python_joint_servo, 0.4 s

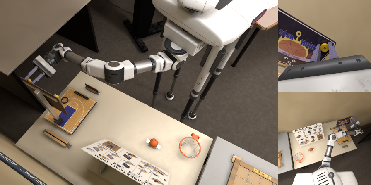R joints 10 106 108 76 159 97 -147, 880 -377 365, 96 28 2, 19 -69 70, 25. Torso joints 659. Base. Camera 904 382 1220, -37 -35 -86, -72 70 2
arm.servo_j([0.179, 1.850, 1.886, 1.319, 2.777, 1.699, -2.571])
arm.gripper.move(0.025)
torso.move(0.659)
base.move(0.000, 0.000, 0.000)

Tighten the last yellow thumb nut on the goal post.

arm.servo_j([0.228, 1.962, 2.059, 1.324, 2.612, 1.647, -2.135])
arm.gripper.move(0.000)
